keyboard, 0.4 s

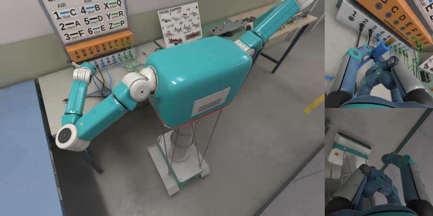R 619 659 979, 14 96 -25, 27 -28 -92, 0, tips 0 18 95, 15 0 123, 0 -16 67, -15 0 123. L -415 569 758, -22 39 89, -11 -92 37, 0, tips 0 -18 95, 15 0 124, 0 16 67, 2 0 115. Base. Camera 1597, 1 78 62, 100 -1 0

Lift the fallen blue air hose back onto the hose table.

L> a24 f64 w14 k13 q15 l6
